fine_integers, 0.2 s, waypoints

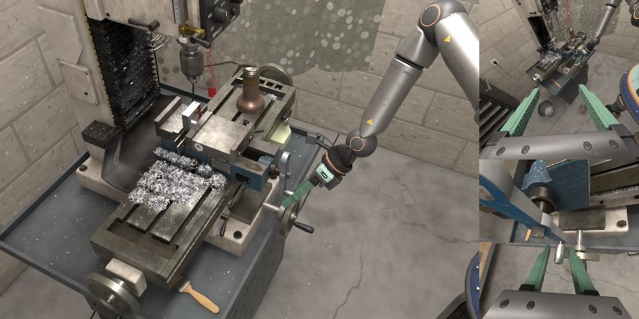R 299 -509 894, 62 -11 -77, -63 -66 -41, 36. L 389 28 1302, 13 -83 -55, -98 -1 -21, 80. Camera 631 92 1755, -22 -65 -73, -95 31 1
29913,-50909,89436,-25355,11968,-9684,3574,38865,2800,130244,15979,-17633,10795,8000

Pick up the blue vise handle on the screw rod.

29936,-50885,89454,-25359,11954,-9693,0,38879,2792,130265,15980,-17631,10792,8000
